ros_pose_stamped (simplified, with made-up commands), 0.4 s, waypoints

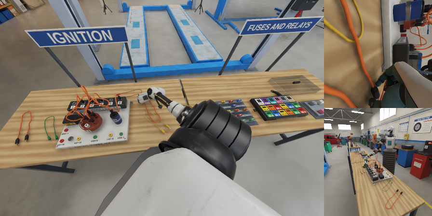R 529 -423 14, 62 -30 -73, 43 90 0, 16, tips 15 25 124, 15 69 125, 7 44 75, -10 40 66, -22 39 60. Base. Head -52 55. Camera 35 -62 736, 35 -45 -82, -79 -61 0
pose: {position: {x: 0.5289, y: -0.4231, z: 0.0135}, orientation: {x: 0.203, y: 0.907, z: -0.082, w: 0.359}}
gripper: {position: 0.0162}
thumb: {thumb_x: 0.0151, thumb_y: 0.0250, thumb_z: 0.1244}
index: {index_x: 0.0152, index_y: 0.0686, index_z: 0.1252}
middle: {middle_x: 0.0065, middle_y: 0.0437, middle_z: 0.0747}
ring: {ring_x: -0.0098, ring_y: 0.0402, ring_z: 0.0660}
little: {little_x: -0.0216, little_y: 0.0388, little_z: 0.0595}
base: {forward: 0.0000, left: 0.0000, turn_left: 0.000}
head: {pan: -0.913, tilt: 0.961}

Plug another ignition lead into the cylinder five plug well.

pose: {position: {x: 0.5295, y: -0.4241, z: 0.0119}, orientation: {x: 0.203, y: 0.907, z: -0.083, w: 0.359}}
gripper: {position: 0.0078}
thumb: {thumb_x: 0.0151, thumb_y: 0.0310, thumb_z: 0.1244}
index: {index_x: 0.0152, index_y: 0.0631, index_z: 0.1253}
middle: {middle_x: 0.0065, middle_y: 0.0432, middle_z: 0.0739}
ring: {ring_x: -0.0099, ring_y: 0.0401, ring_z: 0.0659}
little: {little_x: -0.0211, little_y: 0.0389, little_z: 0.0589}
base: {forward: -0.0004, left: 0.0004, turn_left: 0.000}
